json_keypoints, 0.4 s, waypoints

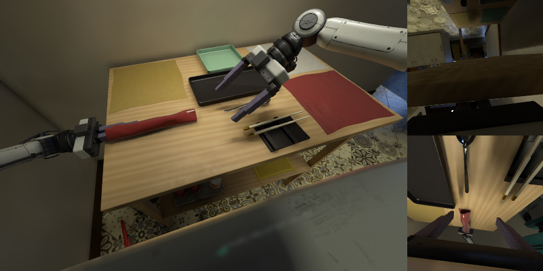R 472 -203 84, 1 71 -71, -100 0 -1, 126. L 516 98 19, 0 -100 0, 100 0 -3, 12. Base. Head -17 54. Camera 139 -22 423, 56 -17 -81, -30 -96 0
{"right": {"points": [471.5, -288.1, 169.4, 545.5, -203.8, 84.8, 399.3, -203.2, 83.9]}, "left": {"points": [516.4, 218.2, 19.6, 532.1, 98.2, 18.5, 500.5, 98.2, 19.6]}, "base": [0.0, 0.0, 0.000], "head": [-0.300, 0.948]}

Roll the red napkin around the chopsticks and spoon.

{"right": {"points": [471.8, -288.1, 169.2, 545.8, -203.8, 84.6, 399.5, -203.2, 83.7]}, "left": {"points": [518.2, 217.7, 25.1, 532.3, 98.0, 16.8, 505.5, 97.5, 24.5]}, "base": [-0.2, 0.0, 0.000]}
